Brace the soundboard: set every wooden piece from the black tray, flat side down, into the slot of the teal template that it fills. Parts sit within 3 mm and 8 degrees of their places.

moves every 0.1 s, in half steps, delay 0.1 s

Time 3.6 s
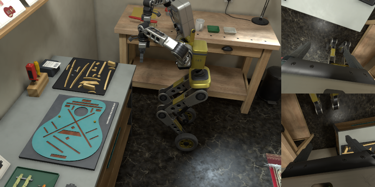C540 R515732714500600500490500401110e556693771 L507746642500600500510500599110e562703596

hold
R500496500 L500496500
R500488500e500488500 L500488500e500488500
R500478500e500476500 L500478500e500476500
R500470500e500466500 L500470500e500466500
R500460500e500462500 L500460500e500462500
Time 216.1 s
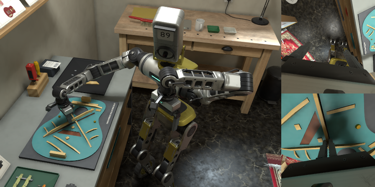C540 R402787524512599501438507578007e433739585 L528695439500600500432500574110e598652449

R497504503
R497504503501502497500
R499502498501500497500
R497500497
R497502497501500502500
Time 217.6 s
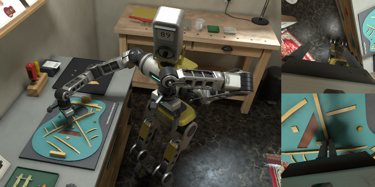C540 R402791524505600500438503578007e434741587 L528695439500600500432500574110e598652449

R497500499498500501500
hold
hold
R499500496
R499502498499500503500
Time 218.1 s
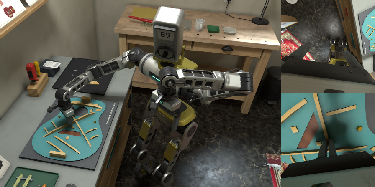C540 R402791524505600499438504578007e434741587 L528695439500600500432500574110e598652449

R499504498
R497504499499500503500
R497502499500500504500
R499502498502500506500
R499502498502500506500
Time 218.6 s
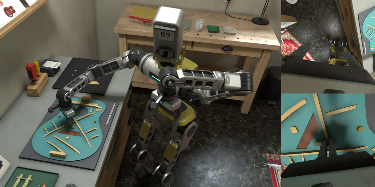C540 R402791524502600500438501578007e434741588 L528695439500600500432500574110e598652449

hold
hold
R499502498498500501510
R499502498498500501507
hold
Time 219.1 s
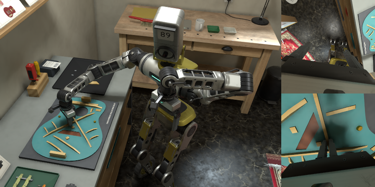C540 R402792523500600500438500578015e434741588 L528695439500600500432500574110e598652449

hold
hold
hold
R501486502
R500472506
R502466527500506500500
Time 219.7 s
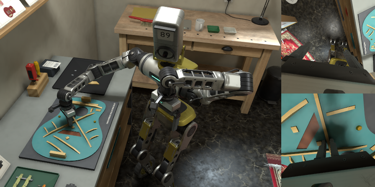C540 R402789524500600500438500578014e434740589 L528695439500600500432500574110e598652449

R507468555502514499525
R509476583502518499500
R510484597500518500500
R511494605500518500500
R510500608499518498500
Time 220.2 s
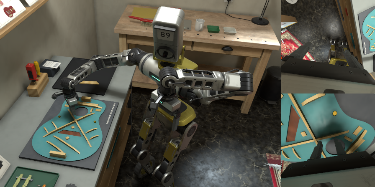C540 R404783547499600500451500587039e438732610 L528695439500600500432500574110e598652449

R511500610499520498500
R513498609500520500500
R512500607500518500500
R512500607502518499500
R512498607501518497500
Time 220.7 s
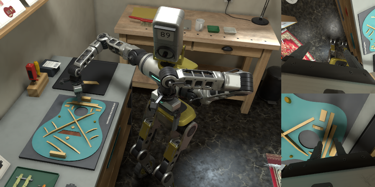C540 R408783577500600500467500594039e447701631 L528695439500600500432500574110e598652449

R510498608500520500500
R509498610500520500500
R511498610500518500500
R511498610500518500500
R511500610500520500500
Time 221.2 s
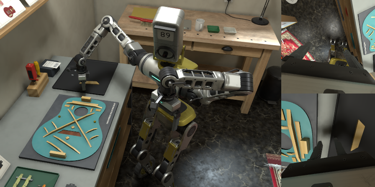C540 R411783607500600500485500599039e456678632 L528695439500600500432500574110e598652449

R511506605500520500500
R510512597500518500500
R507518579502514499500
R506520558502512499500
R503514531500508500500
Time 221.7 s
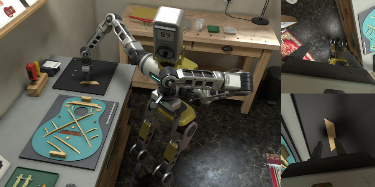C540 R413787631500600500501500600039e460677635 L528695439500600500432500574110e598652449

hold
hold
hold
hold
R502520499
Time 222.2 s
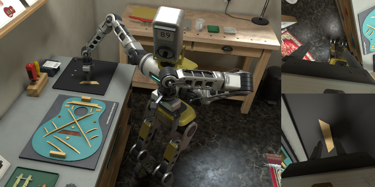C540 R413787632500600500502500600039e461678635 L528695439500600500432500574110e598652449

R502540499
R500540500
R500528500
R500514500
R500508500
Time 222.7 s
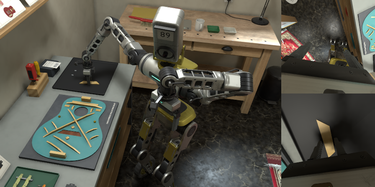C540 R413795632500600500502500600039e457683635 L528695439500600500432500574110e598652449

hold
hold
R500500500500500500461
hold
R500500500
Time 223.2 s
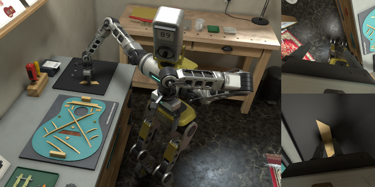C540 R413796632500600500502500600029e457683635 L528695439500600500432500574110e598652449

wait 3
R500486500
R497470497
R483454479
R469444459500502500500
R457452440
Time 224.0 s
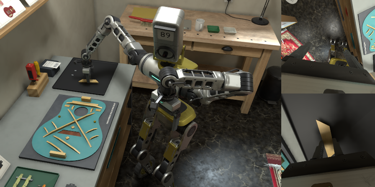C540 R411788629500600500503500600029e458679634 L528695439500600500432500574110e598652449

R449468425500504500500
R446486418e469536493
R449496413500502500500
R453500409500504500500
R459502406
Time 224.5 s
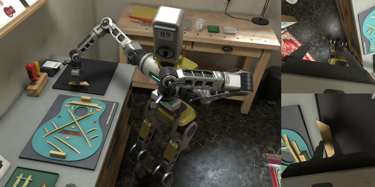C540 R397782607501600500505500600029e450689632 L528695439500600500433500574110e598652449

R463502405
R467500405501502502500
R473500403501504502500
R480500400498504501500
R487500400500504500500
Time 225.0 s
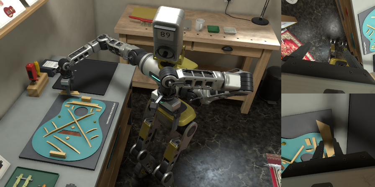C540 R388782580500600500508500600029e443721624 L528695439500600500433500574110e598652449

R492500398
R500500397501502502500
R507500398
R514500400498502501500
R519500400
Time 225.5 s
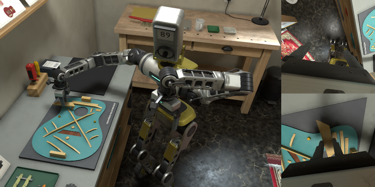C540 R388782552500600500511500599029e436735603 L528695439500600500432500574110e598652449

R526500402500504500500
R531500404
R534502405500502500500
R539502407500502500500
R543506412502504499500
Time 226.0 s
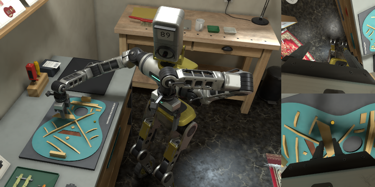C540 R396782525500600501514499599029e433740583 L528695439500600500432500574110e598652449

R542514421503504497500
R535522437503502497500
R527526455504502499500
R517530476
R506528493
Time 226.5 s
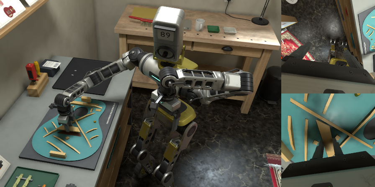C540 R406787508502600504516496599029e435743570 L528695439500600500432500574110e598652449

R500518500
R500506500
R500502500502500499500
hold
hold
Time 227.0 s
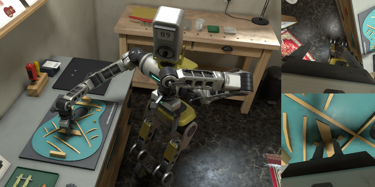C540 R406791508502600505517495599029e436744570 L528695439500600500432500574110e598652449

R500504500
R500508500
R497506499
R494502496
R494502496
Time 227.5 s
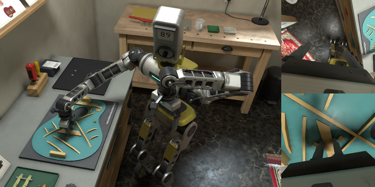C540 R405792507502600505517495598029e436744569 L528695439500600500432500574110e598652449

R497502497498500501500
R499504498493500503500
R500506500491500504500
R500504500493500503500
hold
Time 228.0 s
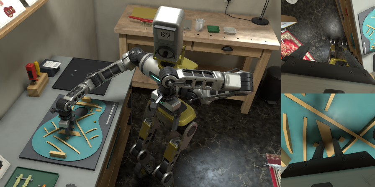C540 R405792507501600500516500599029e436745572 L528695439500600500432500574110e598652449

hold
R500502500500500500510
R500502500500500500507
hold
hold
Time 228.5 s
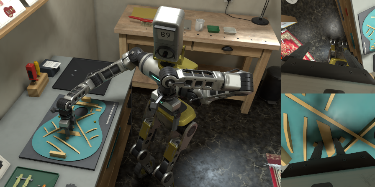C540 R405792507500600500516500599036e436745572 L528695439500600500432500574110e598652449

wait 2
R501484502
R501466502
R500456500
R503456501
R521456515
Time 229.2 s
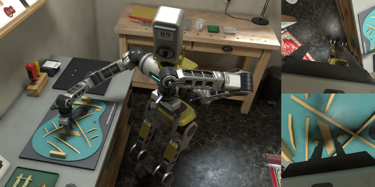C540 R405785507500600500517500599036e435742572 L528695439500600500432500574110e598652449

R540456531500500500540e489484543
R549456539500500500540e483470556
R551456538500500500527e483462554
R551456538e486458551
R551456538e487454548
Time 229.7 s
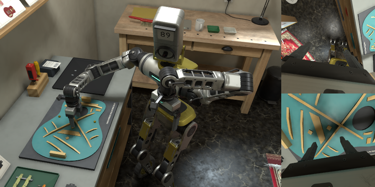C540 R417773516499600499516501599080e431734586 L528695439500600500432500574110e598652449

R551456538e490452545
R551456538e492450544
R551456538501500497500e495456536
R549460537e500470532
R530474523
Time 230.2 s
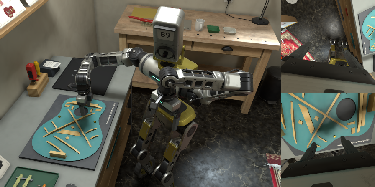C540 R431761526499600500516500599080e429723597 L528695439500600500432500574110e598652449

hold
R500500500
hold
hold
hold
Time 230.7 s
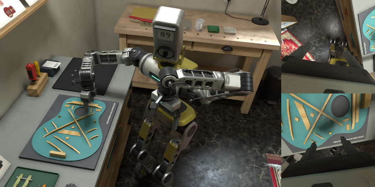C540 R433759528500600500516500599080e429722598 L528695439500600500432500574110e598652449

hold
hold
hold
hold
hold
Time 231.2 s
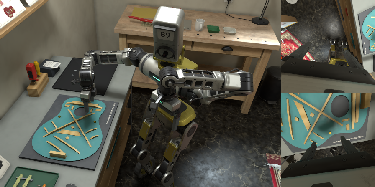C540 R433759528500600500516500599080e429722598 L528695439500600500432500574110e598652449

hold
hold
hold
hold
hold
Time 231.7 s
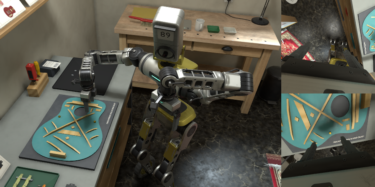C540 R433759528500600500516500599080e429722598 L528695439500600500432500574110e598652449

done
